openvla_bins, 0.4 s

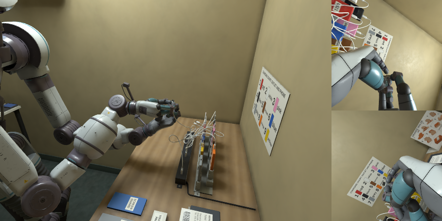R 36 -30 867, 89 -17 42, 45 40 -80, 2, tips 24 42 134, 27 73 136, 9 57 79. L 31 -15 878, 32 -59 -74, -92 0 -39, 5, tips 21 -40 153, 24 -77 155, 8 -54 93. Base. Camera 718, 2 -90 -44

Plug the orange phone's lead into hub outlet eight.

128 128 128 128 128 128 0 128 128 128 128 128 128 128 128 128 129 131 128 125 124 128 0 128 123 127 128 133 128 128 128 128 128 128 128
